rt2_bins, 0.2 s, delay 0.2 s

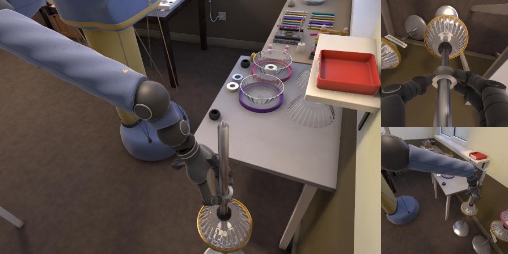R 913 -636 836, 44 11 -89, -24 97 0, 42, tips 0 -34 176, 15 29 178, -15 31 178. Base. Camera 1082 -972 1500, -42 56 -71, 85 51 -10

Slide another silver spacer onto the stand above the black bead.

0 128 128 101 128 128 128 210 128 128 128 128 128 128 128 128 128 128 128 128
